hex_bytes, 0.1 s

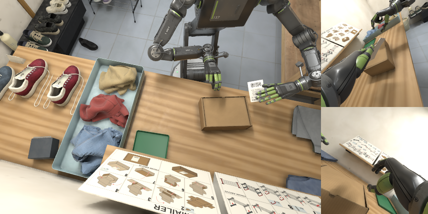R 283 884 435, 5 56 -83, 3 -83 -55, 44, tips 15 17 124, 24 77 125, 7 76 125, -10 41 66, -22 39 60. L 583 927 403, -31 95 -7, 92 32 22, 28, tips 55 -104 74, 27 -141 100, 5 -153 102, -18 -143 100, -40 -122 87. Base. Camera 1078, -1 94 34, 100 1 0

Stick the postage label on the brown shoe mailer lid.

8058008008008008008868008008008008008008008008008008008008008008007FC8017F6800800800B4F800800800800800800800800800800800800800800800800800800
